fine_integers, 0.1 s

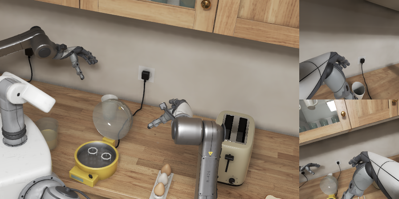R 510 -62 1328, -19 78 -60, 93 34 16, 104, tips 9 -10 133, 25 112 135, 7 113 135, -11 113 131. L 512 525 1181, 51 -40 -76, -74 -65 -15, 99, tips 9 6 133, 25 -108 135, 6 -109 136, -11 -109 131. Camera -180 -1034 2172, 46 70 -55, 86 -50 8
51040,-6198,132826,-12627,-19772,-8172,10370,876,-994,13308,2491,11222,13493,654,11266,13535,-1140,11305,13136,51229,52490,118142,25388,-12283,10077,9856,932,627,13349,2457,-10833,13526,644,-10864,13561,-1134,-10931,13129

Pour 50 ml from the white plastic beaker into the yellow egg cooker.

51049,-6228,132822,-12609,-19769,-8185,10370,877,-993,13308,2491,11221,13493,655,11266,13535,-1140,11305,13136,53604,54134,113964,24625,-12812,9204,9859,885,622,13342,2453,-10838,13524,641,-10882,13560,-1137,-10916,13132
